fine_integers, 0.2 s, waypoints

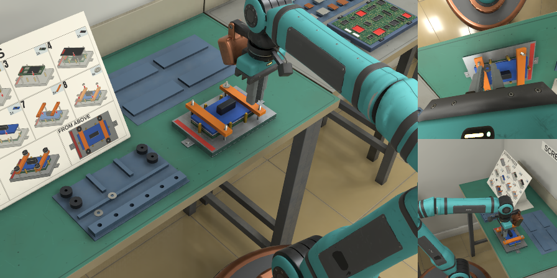R 355 -30 93, 0 1 -100, -14 99 1, 17. Camera -451 742 984, 57 -46 -68, -58 -81 6
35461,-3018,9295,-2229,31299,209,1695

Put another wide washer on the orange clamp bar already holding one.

35640,-5201,8420,-2122,31353,43,1203
